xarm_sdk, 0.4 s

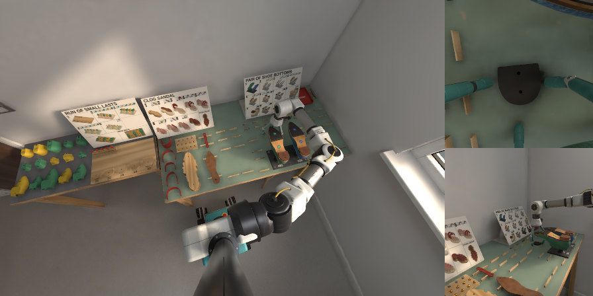R 519 -537 817, -1 -4 -100, -79 61 -2, 83, tips 0 -48 199, 41 24 199, -41 24 199. Base. Camera 53 -29 1880, 39 -11 -91, -29 -96 -1
arm.set_servo_cartesian([518.7, -536.9, 817.1, -179.0, -2.1, -127.5])
arm.set_gripper_position(403)
arm.move_thumb(0.0, -48.0, 199.1)
arm.move_index(41.5, 23.8, 199.4)
arm.move_middle(-41.4, 23.9, 199.4)
base.move(0.0, 0.0, 0.0)

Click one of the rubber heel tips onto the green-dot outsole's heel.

arm.set_servo_cartesian([518.8, -537.1, 814.3, -178.9, -2.0, -127.5])
arm.set_gripper_position(366)
arm.move_thumb(0.0, -42.5, 199.1)
arm.move_index(37.0, 21.3, 199.4)
arm.move_middle(-36.9, 21.4, 199.4)
